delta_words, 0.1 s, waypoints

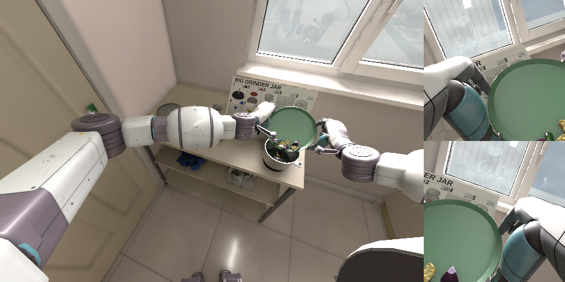R 445 522 455, -4 83 55, 41 -49 77, 62, tips 14 2 152, 19 114 154, 8 54 91. L 271 522 537, 47 83 30, -35 49 -80, 58, tips 15 -5 153, 19 -112 155, 9 -56 80. Base. Camera 1523, 0 78 63, 100 0 0

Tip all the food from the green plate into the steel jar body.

R left 8 up 8 near 3 tipaway 5 ccw 1 tipright 2 close 3t507501501i502498501m500500499 L right 4 up 8 near 10 tipaway 5 cw 1 tipright 3 close 15t506496501i502505501m500501500 B500500500
